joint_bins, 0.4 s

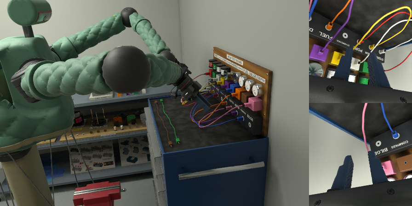R joints 112 58 -121 124 -131 84 -72, 751 -367 154, 56 -40 -72, 59 81 0, 28. L joints 111 13 -115 106 62 -81 115, 797 -88 180, 66 20 -72, -29 96 -1, 28. Torso joints 761. Camera 292 -1282 587, 22 90 -37, 96 -28 -10

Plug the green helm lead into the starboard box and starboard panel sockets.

123 115 133 135 151 175 187 64 132 147 122 147 143 96 171 65 128
